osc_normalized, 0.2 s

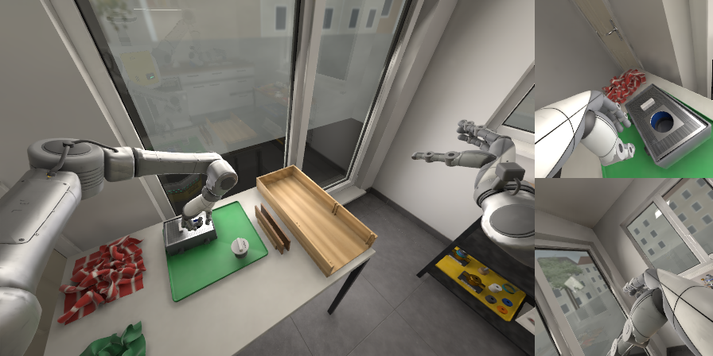R 525 -395 513, 94 29 -17, 34 -87 37, 104, tips 9 -10 133, 25 112 135, 7 113 135, -11 113 131. L 577 245 144, 0 1 -100, 39 -92 0, 29, tips 15 -28 134, 26 -73 136, 7 -73 135, -11 -44 71. Base. Camera 141 0 721, 77 0 -64, 0 -100 0

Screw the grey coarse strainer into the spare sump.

[0.002, -0.005, -0.002, 0.000, 0.000, 0.000, -1.00, 0.000, 0.000, 0.000, 0.000, 0.000, 0.000, 0.000, 0.000, 0.000, 0.000, 0.000, 0.000, -0.096, -0.346, -0.003, 0.006, -0.006, -0.046, 0.45, 0.000, 0.000, 0.000, 0.000, 0.000, 0.000, 0.000, 0.000, 0.000, 0.000, 0.000, 0.000, 0.000, 0.000, 0.000]
